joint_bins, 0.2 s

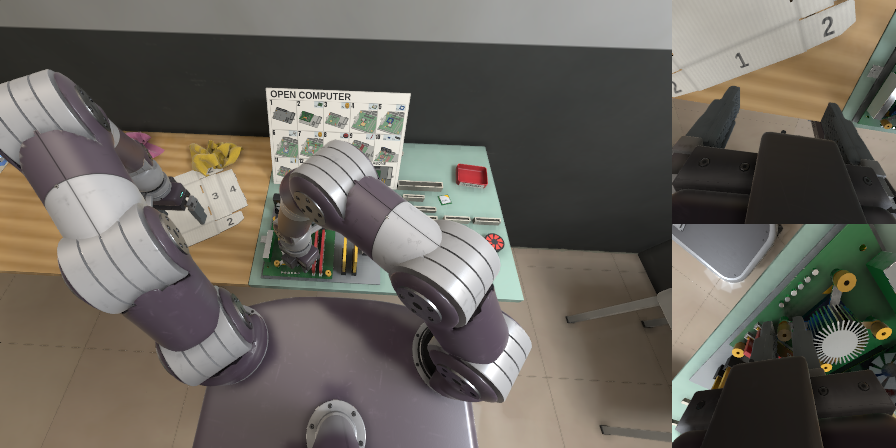R joints -52 39 32 90 0 19 -93, 295 112 45, -1 0 -100, 57 82 -1, 21. L joints 37 26 26 97 0 31 -37, 369 426 152, 1 0 -100, 0 -100 0, 94. Torso joints 807. Base. Camera 7 6 809, 48 2 -88, 5 -100 0

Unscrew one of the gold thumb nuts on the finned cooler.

128 128 128 128 129 128 212 56 128 128 128 128 128 128 128 255 128 128 128 128
